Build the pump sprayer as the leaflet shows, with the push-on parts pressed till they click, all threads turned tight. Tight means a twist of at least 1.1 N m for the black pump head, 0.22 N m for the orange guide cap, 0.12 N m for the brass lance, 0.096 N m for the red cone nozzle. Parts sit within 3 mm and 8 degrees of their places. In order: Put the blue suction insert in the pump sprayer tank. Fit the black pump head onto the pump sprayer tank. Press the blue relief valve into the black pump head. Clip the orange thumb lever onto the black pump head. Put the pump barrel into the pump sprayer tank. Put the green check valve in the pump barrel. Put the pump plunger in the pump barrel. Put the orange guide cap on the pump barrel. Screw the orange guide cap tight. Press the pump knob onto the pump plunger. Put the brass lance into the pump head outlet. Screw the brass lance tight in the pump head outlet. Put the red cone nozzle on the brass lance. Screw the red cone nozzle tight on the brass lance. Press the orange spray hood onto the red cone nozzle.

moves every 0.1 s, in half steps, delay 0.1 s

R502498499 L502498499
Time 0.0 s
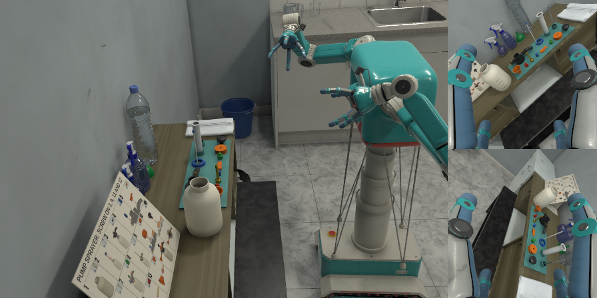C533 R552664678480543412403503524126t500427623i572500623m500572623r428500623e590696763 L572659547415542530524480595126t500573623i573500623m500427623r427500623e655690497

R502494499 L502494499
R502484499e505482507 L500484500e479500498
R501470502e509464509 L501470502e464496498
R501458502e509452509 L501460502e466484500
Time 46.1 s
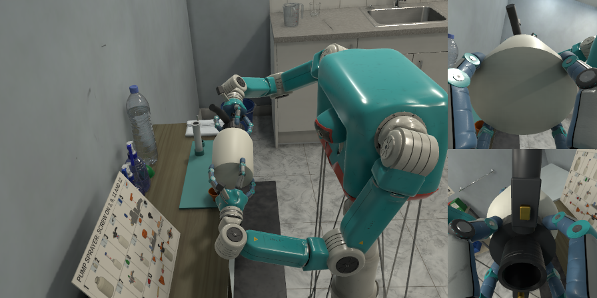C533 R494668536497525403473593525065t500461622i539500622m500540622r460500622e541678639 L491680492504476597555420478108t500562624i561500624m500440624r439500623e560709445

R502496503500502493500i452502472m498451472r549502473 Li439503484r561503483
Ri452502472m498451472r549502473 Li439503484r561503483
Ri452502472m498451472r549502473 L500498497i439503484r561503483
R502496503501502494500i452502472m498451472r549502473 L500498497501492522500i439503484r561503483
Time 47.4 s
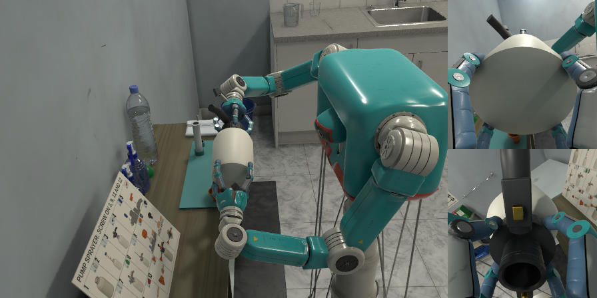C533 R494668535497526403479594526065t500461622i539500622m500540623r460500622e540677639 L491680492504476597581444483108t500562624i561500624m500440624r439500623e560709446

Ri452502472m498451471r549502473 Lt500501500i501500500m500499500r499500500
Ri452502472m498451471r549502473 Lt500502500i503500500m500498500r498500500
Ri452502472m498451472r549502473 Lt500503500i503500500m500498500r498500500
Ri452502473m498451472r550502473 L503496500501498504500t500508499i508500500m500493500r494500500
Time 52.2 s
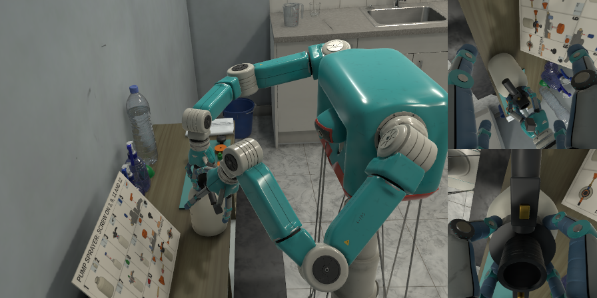C533 R470702521502600499411502545067t500460622i540500623m500540623r460500623e505646584 L477677466459582541422492438126t500572623i572500624m500427624r427500623e539681408

Rt500497500i502500500m500503500r497500500
Rt500497500i503500500m500503500r497500500
R503492500t500489500i512500500m500511500r489500500
R503470500i513500500m500510500
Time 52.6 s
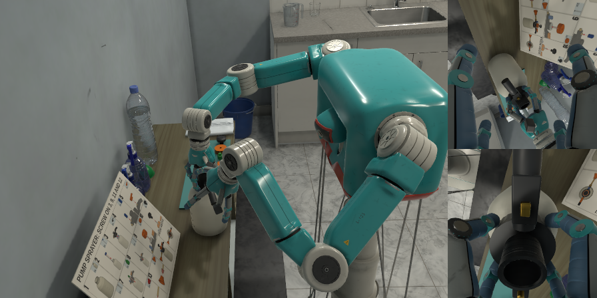C533 R470702521502600499410502544074t500456622i544500623m500544623r456500623e505646585 L477677466459582541422492438126t500572623i572500624m500427624r427500623e538681408

R501446502t500493500i509500500m500507500r493500500
R502432506i503500500
R504430512498500504500i499500500
R506450530492504520500e501476560
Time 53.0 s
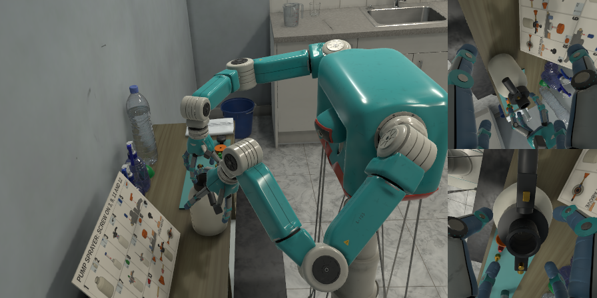C533 R470691522501600499410502544091t500448622i554500623m500552623r448500623e504642586 L477677466459582541422492438126t500572623i572500624m500427624r427500623e538681408

R510474549483510539500e510494605
R517500569477512550500e525514634
R519516579473512556500t500505500i495500500m500495500r505500500
R520526581477512548500t500512500i487500500m500487500r513500500 L503496500
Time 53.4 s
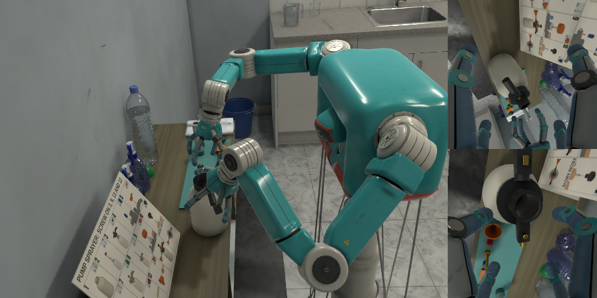C533 R470688533470595487417481552091t500448623i553500623m500552623r448500623e506640606 L477677466459582541422492438126t500572623i572500624m500427624r427500623e539681408

R521532583484512533500
R516538586495512518500t500508500i488500500m500487500r513500500
R513544588503512508500t500509500i488500500m500488500r512500500e548512569
R513548588506514501500t500511500i488500500m500488500r512500500
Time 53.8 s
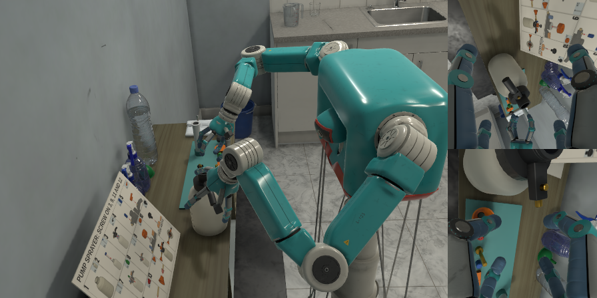C533 R473695552449584483428468562066t500459623i540500623m500539623r461500623e518647630 L477677466459582541422492438126t500572623i572500624m500427624r427500623e538681408

R513550588505514497500t500511500i488500500m500489500r511500500
R509552586507514478500t500510500i495500500m500496500r504500500
R505554587509514457500t500504500i495500500m500496500r504500500
R503556584509514443500i499500500m500499500r501500500
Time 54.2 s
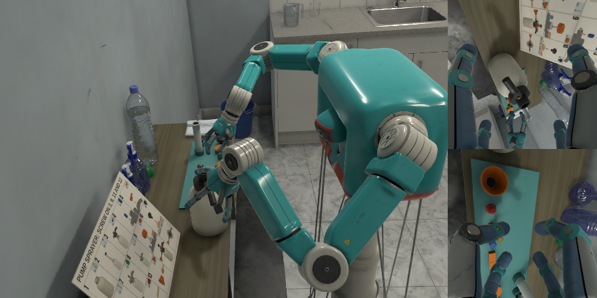C533 R475707571457590492431473567043t500472623i529500623m500528623r472500623e527648641 L478677466459582541422492438126t500572623i572500624m500427624r427500623e539681408

R503558578508514438500t500507498i486500496m500486496r514500496
R504560561506510449500t500502500i498500500m500498500r502500500
R503564542505506465500t500509497i486500495m500487495r513500495
R502562520503504483500t500498502i504500502m500505502r495500502e490526482
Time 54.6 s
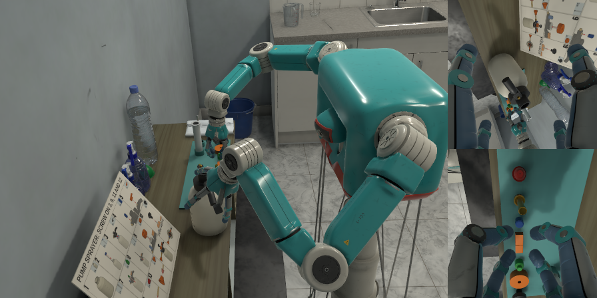C533 R477721586495600499431497572032t500476622i522500622m500521621r479500621e527649640 L477677466459582540422492438126t500572623i572500624m500427624r427500623e539681408

R502556506
R503532500t500495502
R503510500i504500501
R500498500500500500500
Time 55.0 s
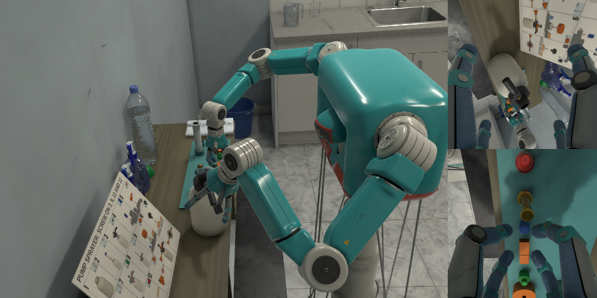C533 R477731588500600500432500573037t500475623i524500623m500525623r475500623e526654638 L477677466459582540422492438126t500572623i572500624m500427624r427500623e538681408

hold
hold
R497516500
R494536499t500504500i496500500m500496500r504500500
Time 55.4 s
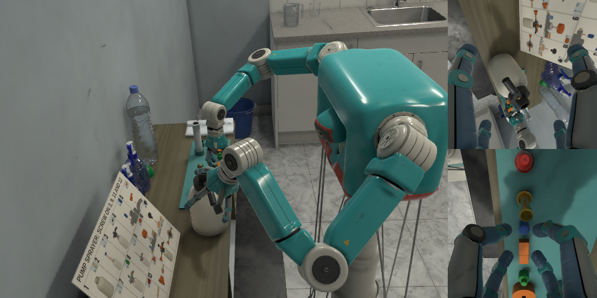C533 R477731588500600500432500573038t500474623i525500623m500526623r474500623e525654637 L477677466459582541422492438126t500572623i572500624m500427624r427500623e538681408

R497544500t500512500i488500500m500488500r512500500
R500540500t500512500i488500500m500488500r512500500
R502524499t500513500i487500500m500487500r513500500
R503506500t500503499i495500498m500495498r505500498
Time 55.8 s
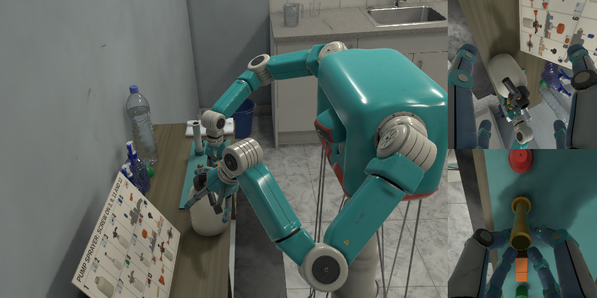C533 R476740588500600500432501573018t500485623i516500624m500516624r484500624e525659635 L477677466459582540422492438126t500572623i572500624m500427624r427500623e538681408

Rt500507497i490500495m500490495r510500495
Rt500511493i485500490m500484490r516500490
Rt500509496i488500494m500488494r513500494
Rt500508496i489500495r512500494
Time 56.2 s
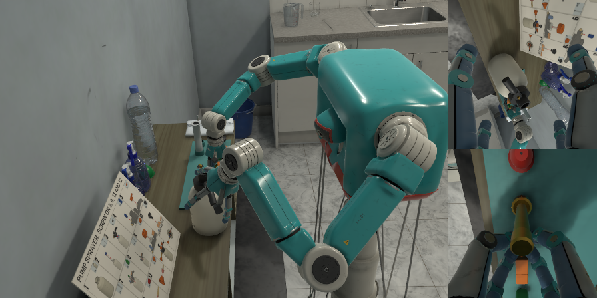C533 R476741588500600500432500573012t500488623i512500622m500513622r487500623e525660635 L477677466459582541422492438126t500572623i572500624m500427624r427500623e538681408

Ri490500495
Rm500488494
hold
hold
R500474500
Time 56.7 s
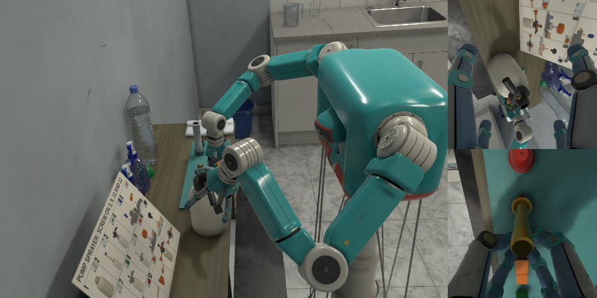C533 R476741588500600500432500573012t500488623i512500622m500513623r487500623e525660635 L477677466459582541422492438126t500572623i572500624m500427624r427500623e538681408

R502448499
R500434493500494500500
R498428487501484502500
R495418472500470500500e481454494
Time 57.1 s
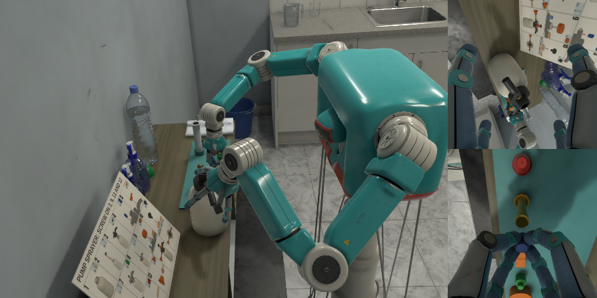C533 R476732587500600500431500572012t500488623i512500622m500513623r487500623e525656636 L477677466459582541422492438126t500572623i572500624m500427624r427500623e538681408

R491408460500456500500
R490402451502448499500
R492402447500446500500
R490408444500446500500
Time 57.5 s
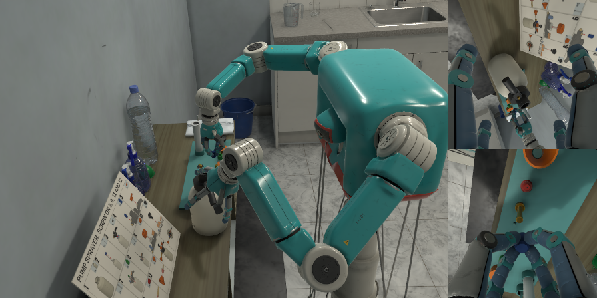C533 R474713579500600500413500548012t500488623i512500622m500513623r487500623e520646634 L477677466459582541422492438126t500572623i572500624m500427624r427500623e538681408

R485414437501444502500
R485426430501438502500
R483436424500432500500
R481446418500428500500
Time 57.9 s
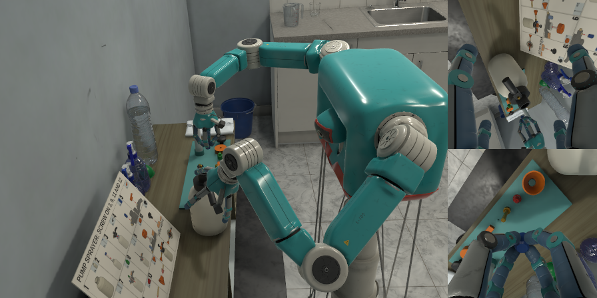C533 R471696566500600500400500507012t500488623i512500622m500513623r487500623e514638625 L477677466459582540422492438126t500572623i572500624m500427624r427500623e538681408

R482456415501428502500
R483468419501428502500e473478426
R484480425501428502500
R485492430501428502500
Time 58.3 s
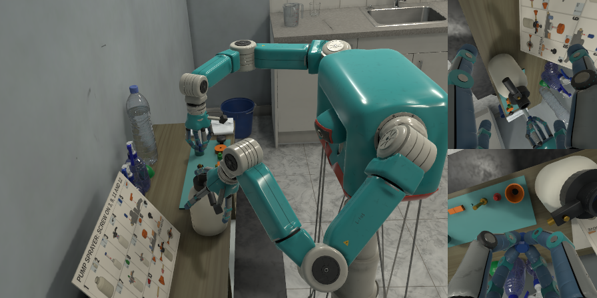C533 R466686546500600500414500449012t500488623i512500622m500513623r487500623e507634609 L477677466459582540422492438126t500572623i572500624m500427624r427500623e538681408

R486500434501430502500
R488504445500438503500
R492502457500452503500
R496500476500472500500
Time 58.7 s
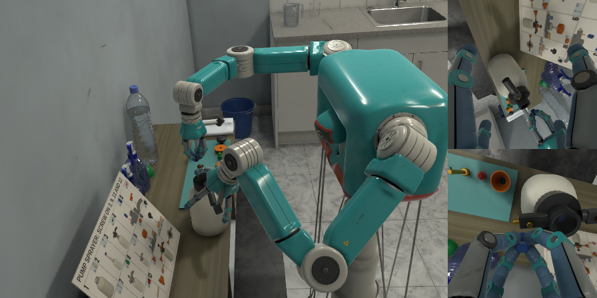C533 R463687533500600500448500415012t500488623i512500622m500513623r487500623e504634595 L477677466459582540422492438126t500572623i572500624m500427624r427500623e538681408

R499498491500490500500t500508495i491500495m499488494r513500493
Rm499488494
Rm499488494
Ri491500496m499488494
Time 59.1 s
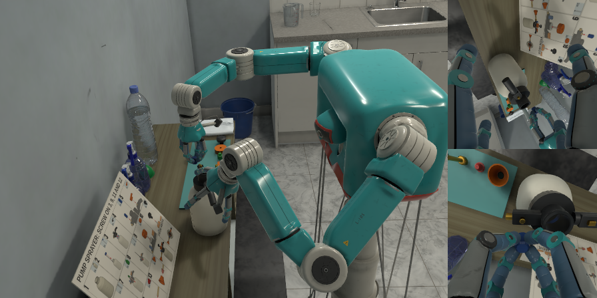C533 R463687531500600500455500411012t500488622i512500622m500513623r487500623e504634591 L477677466459582540422492438126t500572623i572500624m500427624r427500623e538681408

Rm499488494
R512500504t500513493i484500491m499481489r519500489
R529502509t500518489i477500485m499475483r525500483
R530504508i476500485m499474483r526500483
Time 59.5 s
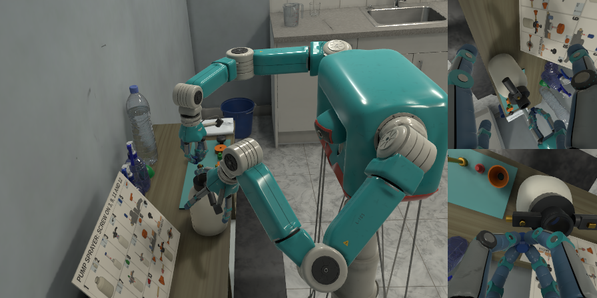C533 R464687531500600500455500411011t500488622i512500622m500513622r487500622e504634592 L477677466459582541422492438126t500572623i572500624m500427624r427500623e538681408

R518506505i477500485m499474483r526500482
R506508501502500499500m499474482
R500508500m499474483
R502510499m499474483
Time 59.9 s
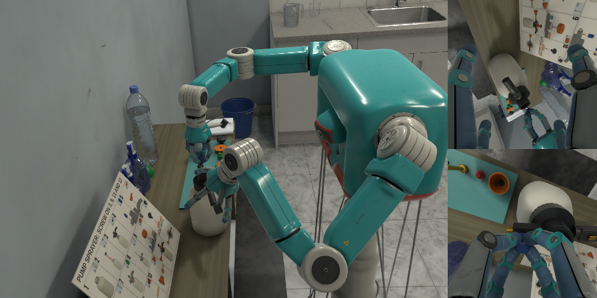C533 R467689532500600501455501411011t500489622i511500622m500513622r487500622e504636595 L477677466459582541422492438126t500572623i572500624m500427624r427500623e538681408

R503514500m499474483
R503516500m498474483
R503520500t500519487i475500483m499471479r529500479
R503524500t500521485i472500479m499468475r532500475
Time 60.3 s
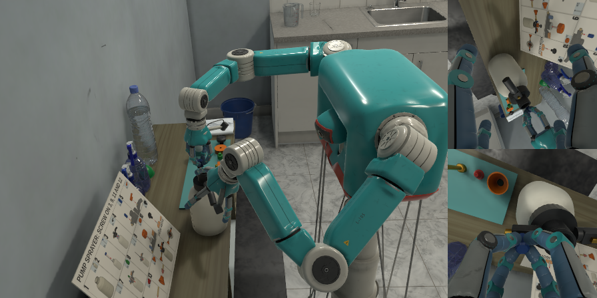C533 R467691532500600500455500411011t500489622i511500622m500513622r487500622e504637595 L478677466459582541422492438126t500572623i572500624m500427624r427500623e538681408

R501530502t500523483i469500476m499466472r534500472
R501530502m499466472 L500498500500500497500
Ri468500473
R503518500 L497498500500500500500
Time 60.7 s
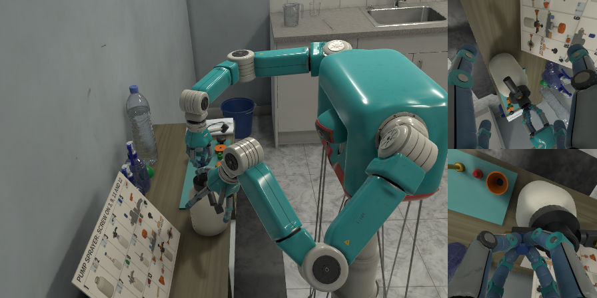C533 R467693532499600500455500411010t500490621i511500621m500513622r487500622e504638595 L478677466460582541422493438126t500572623i572500624m500427624r427500623e538681408

R503508500
R503498500
R503490500
R503486500e500488500
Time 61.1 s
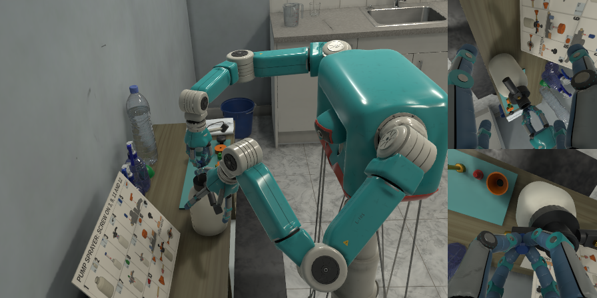C533 R467692532500600501455501411010t500490621i511500621m500513622r487500622e504638595 L477677466460582541422492438126t500572623i572500624m500427624r427500623e538681408

R501486502t500518488i474500481m500472480r528500480
Rt500517489i475500482m500473481r527500481
Rt500516490i476500484m500474483r526500483
hold
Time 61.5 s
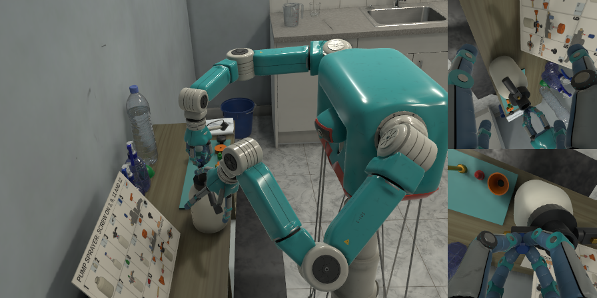C533 R467691532500600501455501411010t500489621i511500621m500513622r487500622e504636595 L477677466460582541422492438126t500572623i572500624m500427624r427500623e538681408

hold
R503500500
R503504500t500512493i481500488m500479488r520500488
Rt500504498i493500497m500492497r507500497
R502500499500498500500t500499500i501500500m500501500r499500500
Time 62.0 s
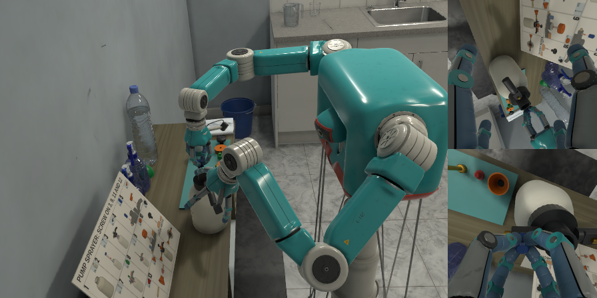C533 R467691532500600501455501411011t500489622i511500622m500513623r487500622e504637595 L477677466460582541422492438126t500572623i572500624m500427624r427500623e538681408

Rt500498500i502500500m500502500r498500500
R503494500t500501499i499500499m500500499r501500499
R503478505498498504500t500500499i500500499m500500499r500500499
R505460514496492512500t500494500i506500500m500505500r495500500
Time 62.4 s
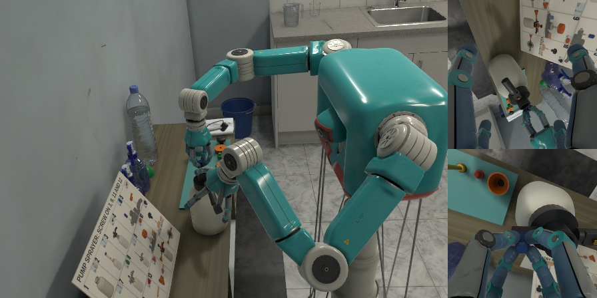C533 R467692532500600501455501411015t500487622i513500622m500515623r484500623e504637595 L477677466460582541422492438126t500572623i572500624m500427624r427500623e538681408

R511456536493480529500t500484501i516500501m500514500r485500500
R517466559492468545500t500486501i515500501m500513500r487500500
R519478572493462553500r491500501
R520484574496462557500t500497500m500504500
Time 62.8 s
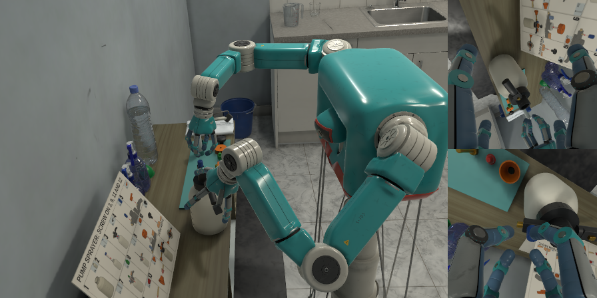C533 R468684540480598495469489405036t500475623i524500623m500524623r475500623e507633609 L477677466460582541422493438126t500572623i572500624m500427624r427500623e538681408

R522500573504462548500
R521518578514464537500
R516542579520470522500e548506569
R515562580525472512500t500499500e541508552
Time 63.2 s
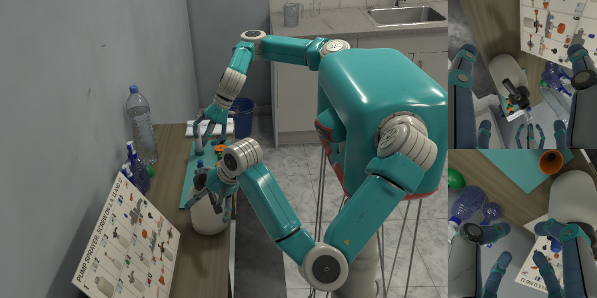C533 R470684556449585487502486401043t500472623i528500623m500528623r471500624e518633632 L477677466460582541422492438126t500572623i572500624m500427624r427500623e538681408

R512572577528474505500
R514574576528476502500
R514574576527474496500
R511572575526470484500
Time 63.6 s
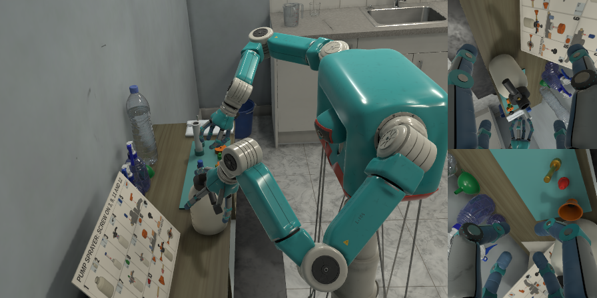C533 R473699573446584493522506403044t500471623i528500623m500528623r471500624e527635642 L477677466460582541422492438126t500572623i572500624m500427624r427500623e538681408

R507572576523468467500
R506574574520464452500
R504574573515462445500
R504570568512462448500
